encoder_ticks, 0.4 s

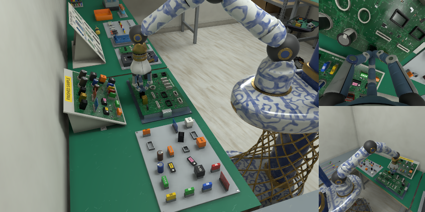R joints 21 47 10 80 -9 53 -107, 595 -136 76, 1 0 -100, -15 99 0, 0, tips 0 -7 148, 7 4 148, -8 5 148. Torso joints 535. Base. Camera 632 792 697, -10 -78 -62, -99 14 -2
2284,2587,2163,2957,1947,2653,830,0,0,-7,148,7,4,148,-8,5,148,535,0,0,2048

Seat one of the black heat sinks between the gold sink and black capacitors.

2283,2608,2161,2951,1944,2641,831,0,0,5,142,-7,-4,140,5,-2,140,534,0,0,2048
